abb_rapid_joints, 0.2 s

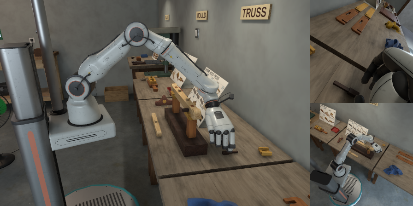R joints 23 45 89 -69 59 106, 613 -388 32, 7 -6 -100, -29 -96 4, 16, tips 24 40 154, 24 94 156, 9 62 105, -14 57 93, -30 55 84. Torso joints 505. Base. Camera -18 -1046 592, 37 86 -36, 91 -41 -2
MoveAbsJ [23.2,44.7,88.9,-69.4,59.5,105.8], vmax, fine, tool0;
g_MoveTo 16.3;
Set_thumb [23.8,40.2,153.9];
Set_index [24.2,93.7,156.0];
Set_middle [8.6,61.8,104.7];
Set_ring [-13.8,57.2,93.2];
Set_little [-30.1,55.3,84.2];
Set_torso [505.0];
Set_base [0.0,0.0,0.0];

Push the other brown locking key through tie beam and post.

MoveAbsJ [23.2,47.6,87.9,-70.5,58.3,108.3], vmax, fine, tool0;
g_MoveTo 13.8;
Set_thumb [23.8,39.2,153.9];
Set_index [24.2,92.7,156.0];
Set_middle [8.6,61.8,105.7];
Set_ring [-13.8,57.2,94.2];
Set_little [-30.1,55.3,85.2];
Set_base [0.0,0.2,0.0];
